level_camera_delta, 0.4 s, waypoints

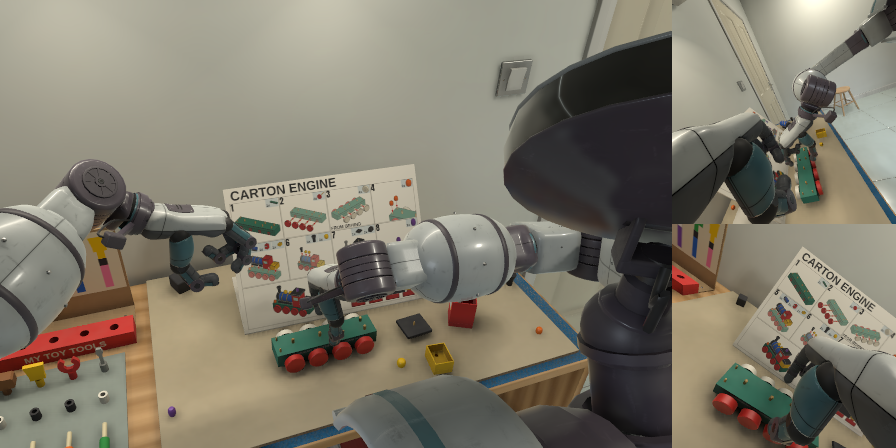R -6 741 752, 0 100 4, -35 -4 93, 40, tips 21 16 153, 21 99 155, 9 54 93. L -173 576 687, 31 95 -3, -81 25 -53, 11, tips 24 -36 133, 26 -80 135, 9 -55 93. Base. Camera 822, 1 56 83, 100 -2 0

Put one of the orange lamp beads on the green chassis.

R591424559501495499501t500500500i500501500m500500500 L639540532501494507499t500500499i500500500m499500500 B500500500
